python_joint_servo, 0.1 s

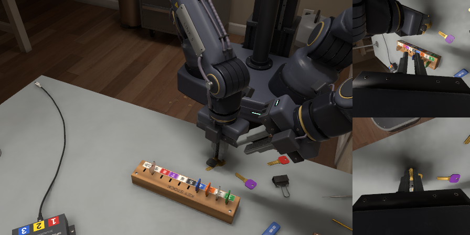R joints -25 46 11 102 -33 50 72, 404 21 15, 0 0 -100, 23 97 0, 7. L joints 8 27 10 96 24 59 -12, 479 97 151, 0 -71 -71, 1 71 -71, 14. Torso joints 484. Camera 924 170 609, -66 -34 -67, -44 90 -1
right.servo_j([-0.442, 0.807, 0.192, 1.772, -0.575, 0.868, 1.263])
right.gripper.move(0.007)
left.servo_j([0.148, 0.471, 0.179, 1.668, 0.413, 1.037, -0.215])
left.gripper.move(0.014)
torso.move(0.484)

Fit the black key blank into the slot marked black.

right.servo_j([-0.437, 0.755, 0.219, 1.760, -0.546, 0.922, 1.222])
right.gripper.move(0.000)
left.servo_j([0.148, 0.471, 0.179, 1.669, 0.414, 1.036, -0.215])
